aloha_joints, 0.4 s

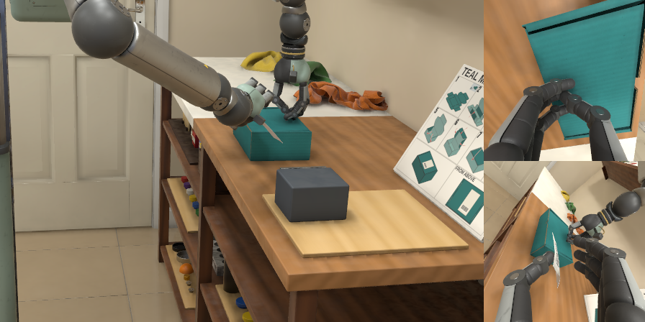R joints 7 72 -45 109 -7 29 78, 474 -196 1044, 42 88 -23, 57 -6 82, 29, tips 0 -24 145, 23 23 147, 0 23 146, -23 23 146. L joints 85 -8 -114 40 -70 14 121, 632 -13 971, 1 -1 -100, -93 36 -1, 0, tips 0 1 141, 23 6 141, 0 -10 145, -23 7 141. Torso joints 885. Base. Camera -8 -1859 1489, 26 91 -32, 97 -25 5
[1.490, -0.145, -1.982, 0.703, -1.228, 0.242, 2.112, 0.00, 0.000, 0.001, 0.141, 0.023, 0.006, 0.141, 0.000, -0.010, 0.145, -0.023, 0.007, 0.141, 0.130, 1.265, -0.781, 1.910, -0.123, 0.512, 1.370, 0.23, 0.000, -0.024, 0.145, 0.023, 0.023, 0.147, 0.000, 0.023, 0.146, -0.023, 0.023, 0.146, 0.885, 0.000, 0.000, 0.000]

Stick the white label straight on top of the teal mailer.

[1.472, -0.162, -1.999, 0.666, -1.224, 0.262, 2.095, 0.00, 0.000, -0.017, 0.130, 0.023, 0.006, 0.141, 0.000, 0.006, 0.140, -0.023, 0.007, 0.140, 0.134, 1.262, -0.781, 1.907, -0.127, 0.512, 1.371, 0.24, 0.000, -0.024, 0.145, 0.023, 0.023, 0.147, 0.000, 0.023, 0.146, -0.023, 0.023, 0.146, 0.884, 0.000, 0.000, 0.000]
